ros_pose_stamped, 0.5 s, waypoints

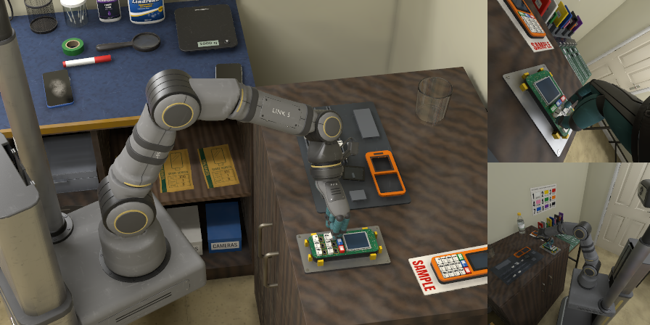R 405 -219 51, -10 4 -99, -23 -97 -1, 11, tips 12 23 105, 13 56 105, 6 37 62. Base. Camera -300 -1044 1305, 37 61 -70, 85 -53 -1
pose: {position: {x: 0.4052, y: -0.2187, z: 0.0512}, orientation: {x: -0.992, y: 0.118, z: 0.053, w: 0.012}}
gripper: {position: 0.0113}
thumb: {thumb_x: 0.0123, thumb_y: 0.0226, thumb_z: 0.1048}
index: {index_x: 0.0127, index_y: 0.0559, index_z: 0.1052}
middle: {middle_x: 0.0057, middle_y: 0.0370, middle_z: 0.0620}
base: {forward: 0.0000, left: 0.0000, turn_left: 0.000}

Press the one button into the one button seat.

pose: {position: {x: 0.4069, y: -0.2197, z: 0.0492}, orientation: {x: -0.978, y: 0.198, z: 0.061, w: 0.012}}
gripper: {position: 0.0114}
thumb: {thumb_x: 0.0125, thumb_y: 0.0223, thumb_z: 0.1048}
index: {index_x: 0.0121, index_y: 0.0556, index_z: 0.1052}
middle: {middle_x: 0.0056, middle_y: 0.0360, middle_z: 0.0607}
base: {forward: 0.0002, left: -0.0001, turn_left: 0.000}
